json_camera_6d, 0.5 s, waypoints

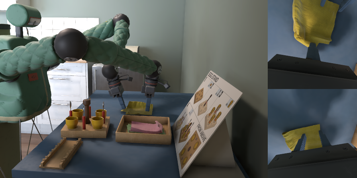R 73 97 1340, -12 97 22, -10 21 -97, 44. L -56 96 1383, 33 93 17, -10 21 -97, 0. Base. Camera 419, 2 -98 -22
{"right": {"position": [0.073, 0.097, 1.340], "rotation": [0.987, 0.140, -0.076, -0.104, 0.209, -0.972], "gripper": 0.044}, "left": {"position": [-0.056, 0.096, 1.383], "rotation": [0.938, -0.304, -0.165, -0.101, 0.215, -0.971], "gripper": 0.000}, "base": [0.000, 0.000, 0.000]}

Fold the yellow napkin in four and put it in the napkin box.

{"right": {"position": [0.066, 0.114, 1.345], "rotation": [0.987, 0.140, -0.076, -0.104, 0.209, -0.972], "gripper": 0.044}, "left": {"position": [-0.056, 0.102, 1.383], "rotation": [0.941, -0.296, -0.164, -0.101, 0.218, -0.971], "gripper": 0.000}, "base": [0.000, 0.000, 0.000]}
